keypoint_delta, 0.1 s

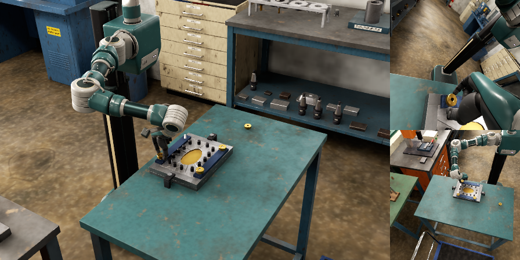R -146 933 1319, 2 100 1, -52 1 85, 19, tips 14 23 124, 15 69 125, 7 44 64, -10 42 57, -22 41 52. Base. Camera 993, -1 53 85, 100 3 0

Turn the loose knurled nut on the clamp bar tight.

R501500500516499514479500488t500500500i500500500m500500506r500498506l501498505 B500500500
